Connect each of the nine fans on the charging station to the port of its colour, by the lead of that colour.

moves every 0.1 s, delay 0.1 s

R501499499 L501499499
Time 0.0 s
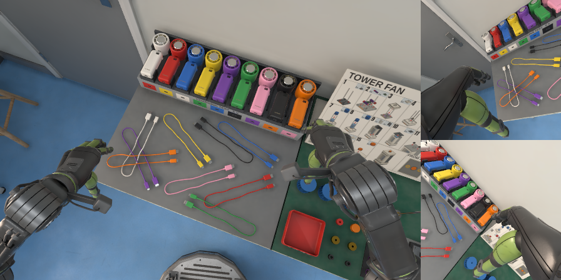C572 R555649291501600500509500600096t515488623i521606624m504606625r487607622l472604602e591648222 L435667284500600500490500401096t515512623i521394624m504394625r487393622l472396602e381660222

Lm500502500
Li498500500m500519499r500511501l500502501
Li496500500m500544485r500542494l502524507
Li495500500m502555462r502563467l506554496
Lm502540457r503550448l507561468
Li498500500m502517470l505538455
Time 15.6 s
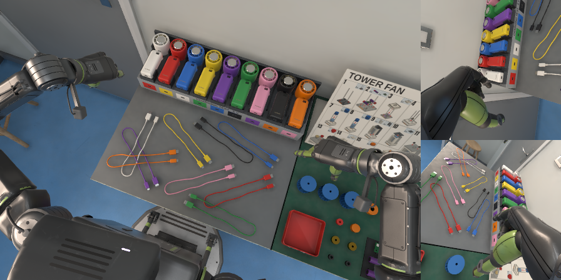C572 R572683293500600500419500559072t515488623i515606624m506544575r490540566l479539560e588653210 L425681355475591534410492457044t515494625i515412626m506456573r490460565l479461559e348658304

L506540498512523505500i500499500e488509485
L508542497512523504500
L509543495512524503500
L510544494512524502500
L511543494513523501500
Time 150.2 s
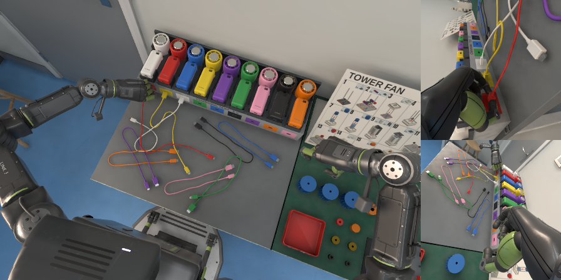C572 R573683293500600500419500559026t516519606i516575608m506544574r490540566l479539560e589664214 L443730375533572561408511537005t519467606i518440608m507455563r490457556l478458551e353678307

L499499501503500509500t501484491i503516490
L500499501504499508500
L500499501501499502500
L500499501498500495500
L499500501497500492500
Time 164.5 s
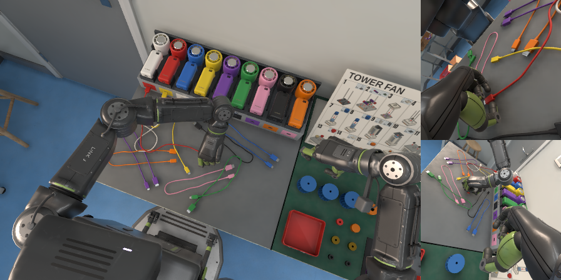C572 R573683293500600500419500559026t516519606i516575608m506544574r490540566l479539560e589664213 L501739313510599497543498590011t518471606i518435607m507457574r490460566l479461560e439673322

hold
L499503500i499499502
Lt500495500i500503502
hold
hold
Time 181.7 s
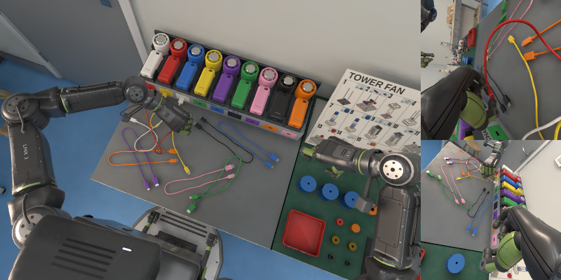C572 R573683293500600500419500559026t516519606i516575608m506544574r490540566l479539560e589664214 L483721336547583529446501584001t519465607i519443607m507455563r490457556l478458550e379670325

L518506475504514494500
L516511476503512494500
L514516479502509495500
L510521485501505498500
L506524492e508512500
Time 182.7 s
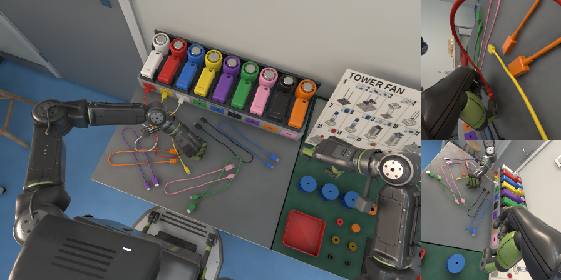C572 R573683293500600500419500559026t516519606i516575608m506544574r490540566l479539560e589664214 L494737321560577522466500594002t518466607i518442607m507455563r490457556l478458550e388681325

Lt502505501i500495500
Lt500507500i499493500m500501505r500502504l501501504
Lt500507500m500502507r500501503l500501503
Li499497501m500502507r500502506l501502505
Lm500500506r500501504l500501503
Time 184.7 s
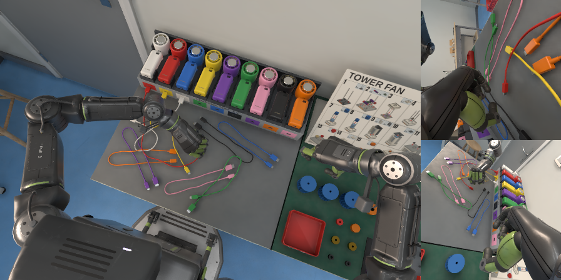C572 R573683293500600500419500559026t516519606i516575608m506544574r490540566l479539560e589664214 L494727322560577522466500594011t517472607i517435608m507457574r490460566l479461559e386677326

L499499499
hold
hold
L499491499499497502500
L499484498498494505500e501481503
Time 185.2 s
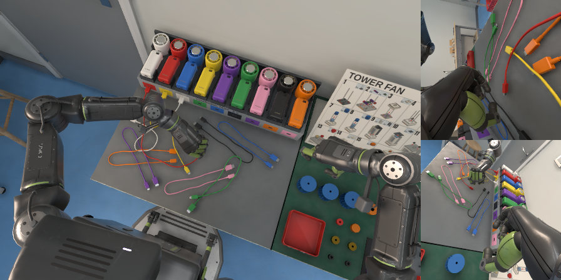C572 R573683293500600500419500559026t516519606i516575608m506544574r490540566l479539560e589664214 L494727322560577522466500594011t517472607i517435608m507457574r490460566l479461559e386675326

L498484498496488510500e505473504
Re501498500 L498489498493483514500e510469504
Re501499500 L498493497491481515500e513470504
L498497496490479515500e514472502
Re500502501 L498499494489479514500
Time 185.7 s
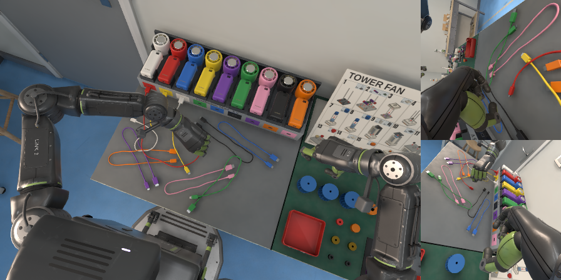C572 R573683293500600500419500559026t516519606i516575608m506544574r490540566l479539560e589665214 L493721321534591525441500581011t517472607i517435608m507457574r490460566l479461559e392660328

L498501492488480513500
L499504492487480512500
L499511492487482511500
L500514494492488506500
L499516495496494503500
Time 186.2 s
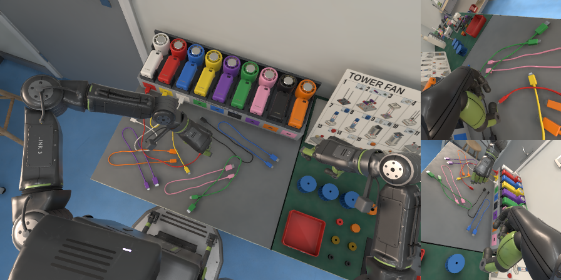C572 R573683293500600500419500559026t516519606i516575608m506544574r490540566l479539560e589664214 L492725317505599510416499555011t517472607i517435608m507457574r490460566l479461559e399654329

L498511497
hold
hold
hold
hold
L500504499497501495500
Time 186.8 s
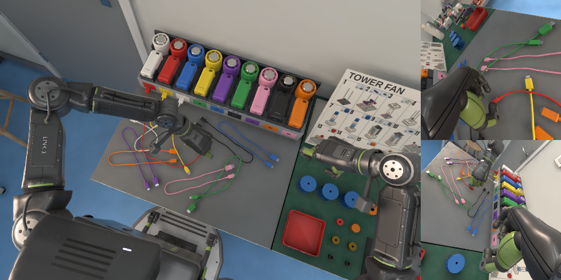C572 R573683293500600500419500559026t516519606i516575608m506544574r490540566l479539560e589664213 L491729316503600508415498552011t517472607i517435608m507457574r490460566l479461559e400655329

L501508499494502490500
L500510500493502488500
L500509501494502490500
L500505500496501494500
hold
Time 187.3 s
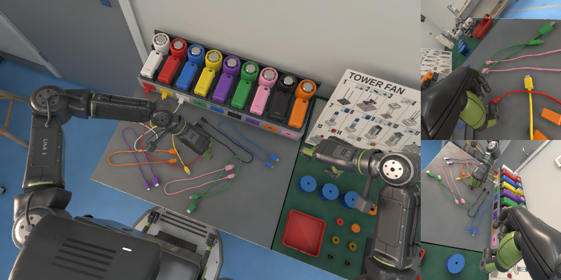C572 R573683293500600500419500559026t516519606i516575608m506544574r490540566l479539560e589664214 L493734315519598498418517554011t517472607i517435608m507457574r490460566l479461559e393670328

hold
hold
L499506502502498502500
L499512503504497505500
L500513502
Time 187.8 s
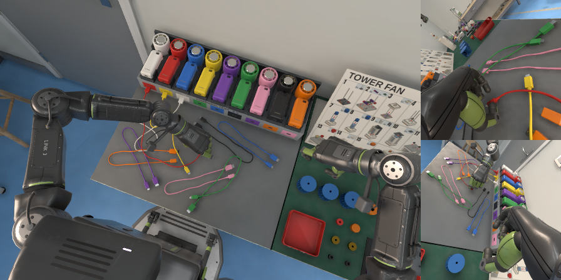C572 R573683293500600500419500559026t516519606i516575608m506544574r490540566l479539560e589664213 L493736316518598499416515553011t517472607i517435608m507457574r490460566l479461559e395669329

L500510501501499501500
L499506501
hold
Lt500497502i501505500
hold
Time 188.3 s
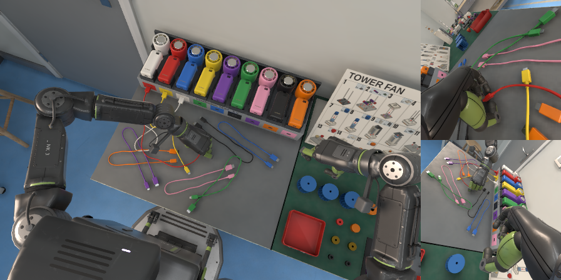C572 R573683293500600500419500559026t516519606i516575608m506544574r490540566l479539560e589664214 L493739317515599501415512552010t517471605i517435608m507457574r490460566l479461559e396670329

Li501505500
Lt500498501i501505500
Lt500498501i500505500
Lt500502501i500505500
Li500505500
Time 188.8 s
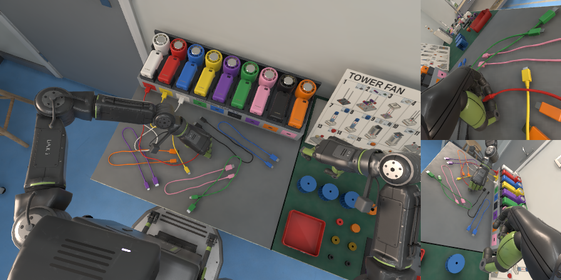C572 R573683293500600500419500559026t516519606i516575608m506544574r490540566l479539560e589664214 L493739317515599501415512552002t518467605i519443608m507457574r490460566l479461559e396670329

Li501505500
L498503499t500499501i500501499
Lt500495500i501503498m500500498r500500498l500500499
Lt500492498i501506496m500500497r500500497l500500497
Lt501493498i502507496m500500497l501500497
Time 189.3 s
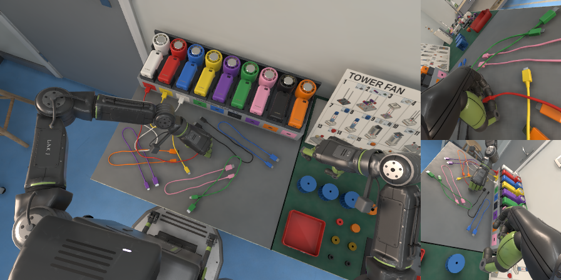C572 R573683293500600500419500559026t516519606i516575608m506544574r490540566l479539560e589664214 L493739317515599501415512552000t518466605i519446607m507457573r490460565l478461559e396670329

L499497498t501493498i502509496m500500497r500500497
L499489498m500500497r500500497l501499498e501490501
Re500500500 L499481500t501492497i499510495m500500497l501500498
L498479499m500500497r500500497l500500498
L499483500
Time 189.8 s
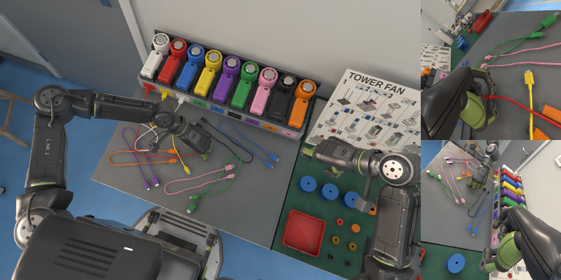C572 R573682293500600500419500559026t516519606i516575608m506544574r490540566l479539560e589664214 L493733317515599501415513552000t517465605i521447608m507457568r490460561l479460555e395664329

L499494499t502491496m500500497r500499497l500500498
L499497500
hold
Lm500499498r500499498l500499499
hold
L499500499
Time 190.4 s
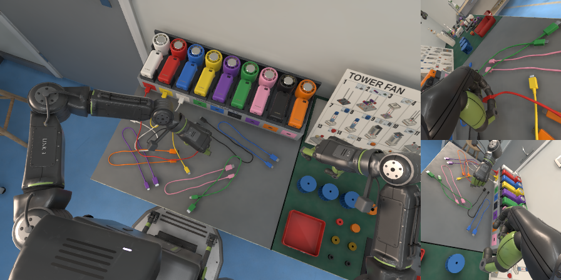C572 R573683293500600500419500559026t516519606i516575608m506544574r490540566l479539560e589664213 L493731317515599501415513552000t518465606i519447608m507456563r490458556l478459552e395664329

L499507499m500499499r499498499l500499499
L499514500
L499517500
L499516499t501493497i501507496
L499509499t500498499i500503499
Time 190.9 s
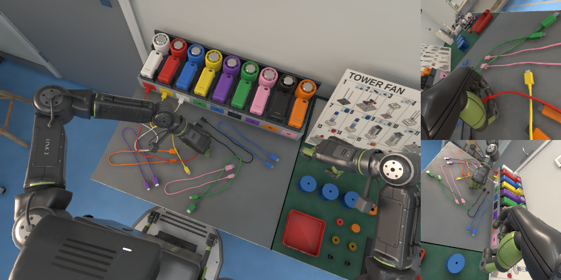C572 R573683293500600500419500559026t516519606i516575608m506544574r490540566l479539560e589664213 L493738317515599501415513552000t518465606i519447608m507455563r490457556l478458551e396668329

Lt500501500i500499500r500501500
Lt500504501i500497500
Lt500505501i499495500
Lt499511500i498487499m500501505r500500503l500500503
Lt499511501m500502507r500501504l500501503
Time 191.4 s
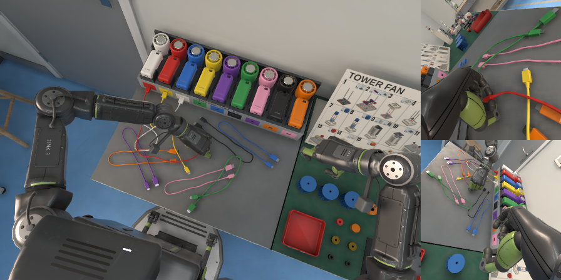C572 R573683293500600500419500559026t516519606i516575608m506544574r490540566l479539560e589664213 L493738317515599501415513552007t517470605i518440608m507455564r490458556l478459551e396669329

Lt499510501i499494499m499501508r500502507l501502506
Lt500507501i500499500m499500506r500500504l501501504
L498501500t500505502m500500504r500500504l500500503
Lm500500503r500500502l500500502
L495499502t500502502i500501500r500500502
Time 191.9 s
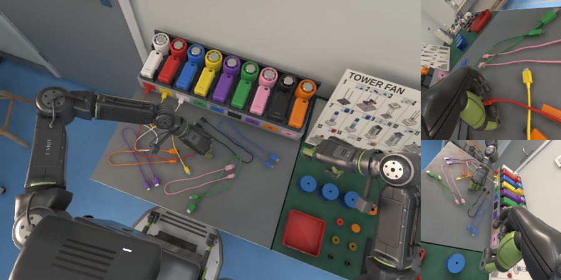C572 R573683293500600500419500559026t516519606i516575608m506544574r490540566l479539560e589664214 L493738317515599501415512552017t517477605i517434608m506457573r490459564l478460558e396668329

L492498504r500500502
L492498505t501501501l501500501
L492498504t501500501r500501501
L493497504t501499500
L494495502l500501501
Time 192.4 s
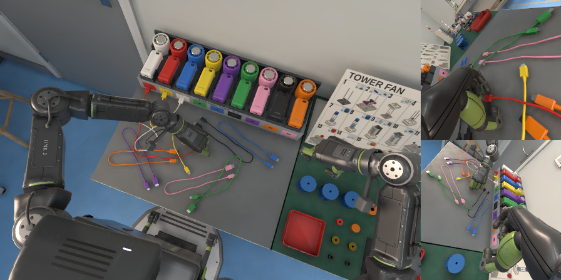C572 R573683293500600500419500559026t516519606i516575608m506544574r490540566l479539560e589664214 L490738319515599501415513552017t518478607i517434608m506457574r490460566l479460559e392669328

L498492498t500496499
L501489495t500494499
L501492495t500495500
L500496498
hold
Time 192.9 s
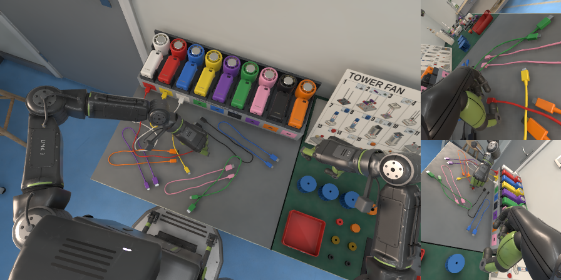C572 R573683293500600500419500559026t516519606i516575608m506544574r490540566l479539560e589664213 L490734318515599501415513552011t518472607i517434608m506457574r490460566l478461560e392667328

hold
L499488499
L499478499500501500500
L499476499501508502500
Re501500501 L499479499502517503500e513492502
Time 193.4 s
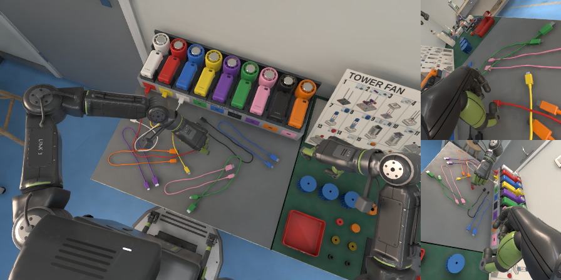C572 R573683293500600500419500559026t516519606i516575608m506544574r490540566l479539560e589664213 L490727318514599501418511556011t518472607i517434608m506457574r490460566l478461560e392664328

L499487500504523504500
L499495500505525505500
L499500500505525505500
L499502500504523504500
L499508500503515502500
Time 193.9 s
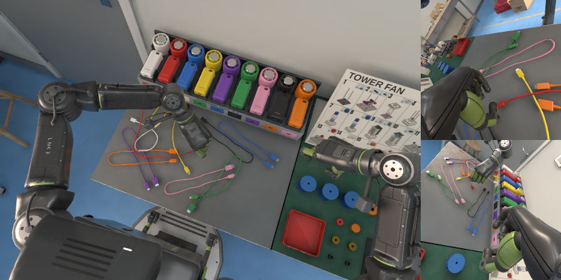C572 R573683293500600500419500559026t516519606i516575608m506544574r490540566l479539560e589664214 L490725318507600504450500587011t518472607i517434608m506457574r490460566l478461560e404664330

L498514499502507501500e508505500
L498510499e504501500
L499503500500501500500
hold
L499499499
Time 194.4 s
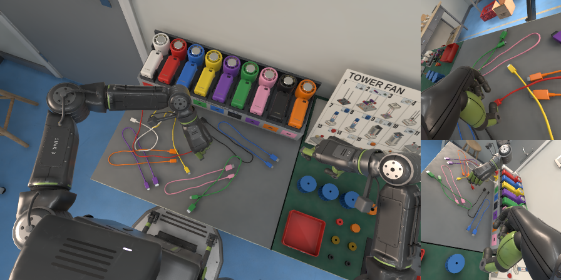C572 R573683293500600500419500559026t516519606i516575608m506544574r490540566l479539560e589664213 L490729319507600505457498590011t518472607i517434608m506457574r490460566l478461560e406665330

L499500499
L500505500500499500500
L501510501500498500500
L501512501500498500500
L501511501500498500500
L500506500
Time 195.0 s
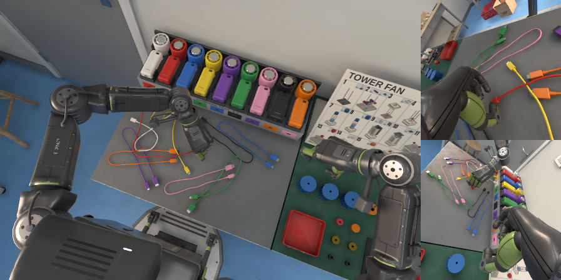C572 R573683293500600500419500559026t516519606i516575608m506544574r490540566l479539560e589664213 L490734319506600505455498589011t518472607i517434608m506457574r490460566l478461560e407668330

hold
hold
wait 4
L499498500
hold
hold
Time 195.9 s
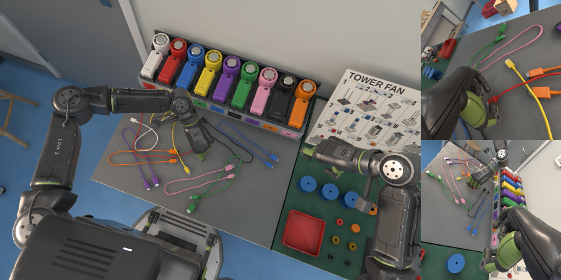C572 R573683293500600500419500559026t516519606i516575608m506544574r490540566l479539560e589664214 L491734319506600505454498589011t518472607i517434608m506457574r490460566l478461560e407669330

hold
L498505501502503500500
L498511503503505500500
L499512502502504501500
L500509501
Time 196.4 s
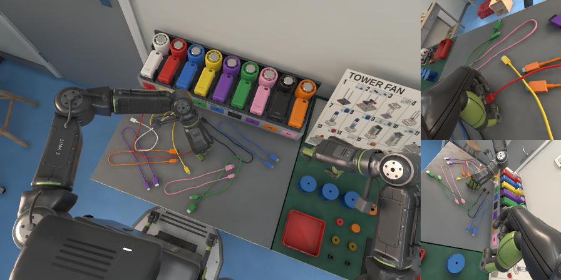C572 R573683293500600500419500559026t516519606i516575608m506544574r490540566l479539560e589664213 L490738320506600508459496591011t518472607i517434608m506457574r490460566l478461560e409670329

L500504500
hold
Lt500497500i500503502
hold
Li500503501
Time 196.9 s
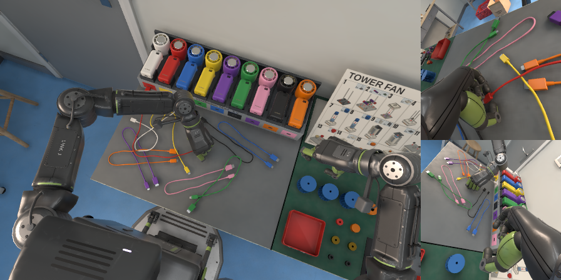C572 R573683293500600500419500559026t516519606i516575608m506544574r490540566l479539560e589664214 L491739320506600507459496591008t518470607i518437607m506457574r490460566l478461560e410671329

Lt500497500i500504501
Lt500497500i500504501
Lt500497500i500504501
L498503501t500497500i501504501
Li501504501
Lt500500498i500501499l501500499
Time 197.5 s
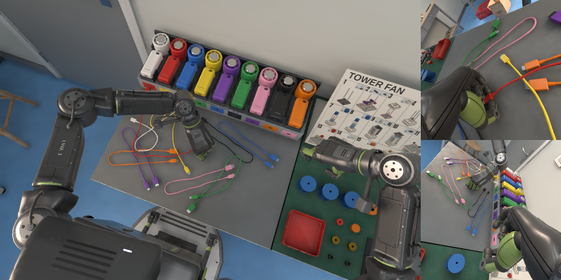C572 R573683293500600500419500559026t516519606i516575608m506544574r490540566l479539560e589664214 L491739320506600507459496591003t518466607i518440607m506457574r490460566l478461560e410671329

Lt500497497i500504498m500500498r500499498l501499498
Lt501493495i501507496m500500497r500500497l501500497
Lm500500497r500500497l501500497
L498498501t501493497i501508497m500500497r500500497l501500497
L498489501m500500497r500500497e500490501
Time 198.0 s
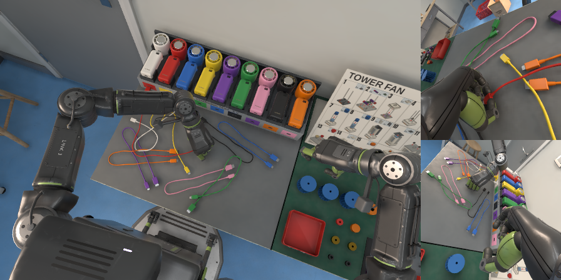C572 R573683293500600500419500559026t516519606i516575608m506544574r490540566l479539560e589664214 L491739320506600507459496591001t518464604i518441606m506456571r490460563l479461557e410671329

L498481500m500500497r500500497l500500498
L499478499t501493497i502509496m500500497r500500497l500500498
L499483499m500500497l500500498
L499492499m500500497r500499497l500499498
hold
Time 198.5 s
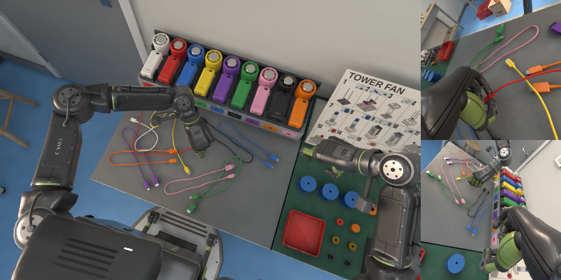C572 R573683293500600500419500559026t516519606i516575608m506544574r490540566l479539560e589665214 L491731320506600508459495591001t518465605i519442607m506456566r490460559l479461553e409666330

Lm500499498l500499499
hold
L497494501m500499498r500499499l500499499
L494485505500500499500
L488477512500496498500
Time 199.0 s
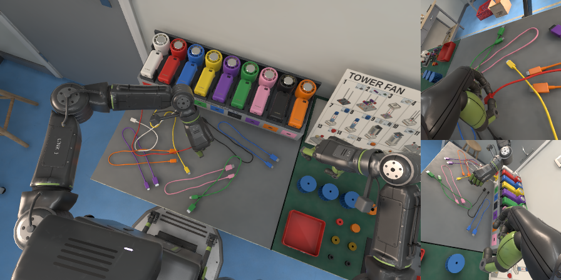C572 R573683293500600500419500559026t516519606i516575608m506544574r490540566l479539560e589665214 L490728321506599508459496591001t518465605i519442607m506455563r490458556l478459551e407665330

L481472519500490496500t500493497i501509495r499498499
L475471524500485494500e463487497
L471474529500482493500
L470480531500480493500
L469485533500479493500
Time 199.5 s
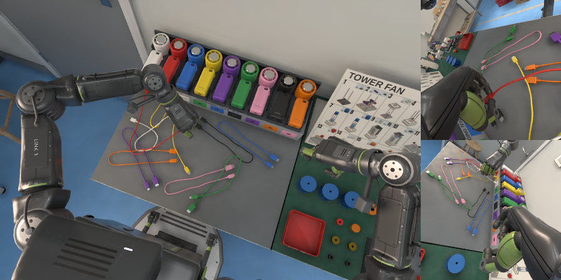C572 R573683293500600500419500559026t516519606i516575608m506544574r490540566l479539560e589665214 L477714336514598511434501575001t518465605i519442607m506455563r490457556l478459551e386660327

L469491534501479493500e461499487
L468496535502480493500
L469501534503481493500
L470506532503482494500
L474507527503485495500
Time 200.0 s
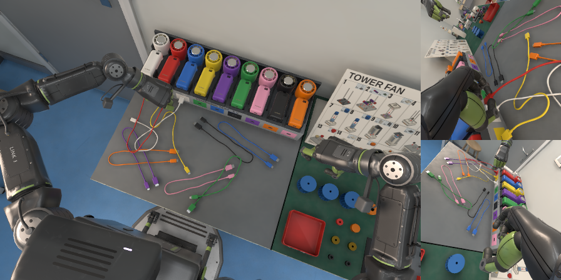C572 R573683293500600500419500559026t516519606i516575608m506544574r490540566l479539560e589665214 L461713355521595521412509546001t518465605i519442607m506455563r490457556l478459551e367663319

L481506520502489497500
L489503512501494498500
L495501504501498499500
hold
Lt501493498i502509494
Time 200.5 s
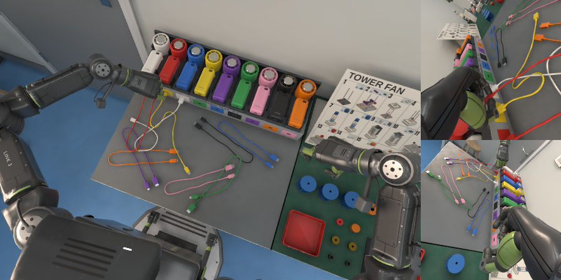C572 R573683293500600500419500559026t516519606i516575608m506544574r490540566l479539560e589665214 L455716361522594525408512536001t518465605i519442607m506455563r490457556l478459551e363665317

hold
L501498504500499499500e504496502
L504496511499499498500
L506496515499499498500
L506498515
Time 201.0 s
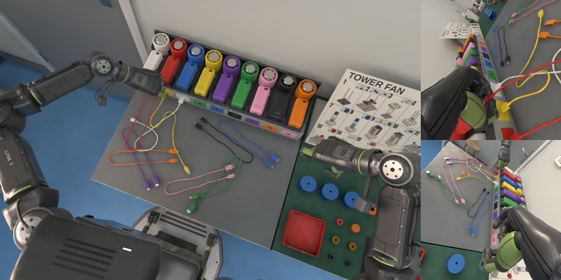C572 R573683293500600500419500559026t516519606i516575608m506544574r490540566l479539560e589665214 L456715365523594525407514535001t518465606i520442607m506455563r490457556l478459551e365664318

L504498511500500499500
L501498505500500499500
hold
L499499499
hold
